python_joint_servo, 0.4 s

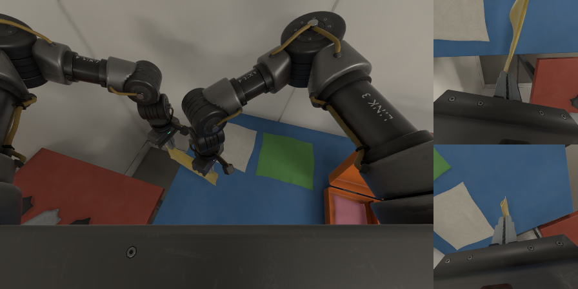R joints 96 -8 -110 111 -68 -2 151, 361 26 152, 0 0 -100, -84 54 0, 2. L joints 98 24 -116 113 -66 -2 -126, 461 180 152, 0 0 -100, -84 54 0, 2. Torso joints 810. Base. Head 0 57. Camera 120 2 692, 54 0 -84, 0 -100 0
right.servo_j([1.677, -0.142, -1.918, 1.941, -1.195, -0.027, 2.630])
right.gripper.move(0.002)
left.servo_j([1.712, 0.420, -2.024, 1.974, -1.159, -0.029, -2.195])
left.gripper.move(0.002)
torso.move(0.810)
base.move(0.000, 0.000, 0.000)
head.move(-0.002, 1.000)

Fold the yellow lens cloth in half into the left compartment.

right.servo_j([1.677, -0.141, -1.918, 1.943, -1.195, -0.027, 2.631])
right.gripper.move(0.004)
left.servo_j([1.713, 0.417, -2.023, 1.974, -1.161, -0.028, -2.193])
left.gripper.move(0.001)
base.move(0.000, 0.000, -0.111)
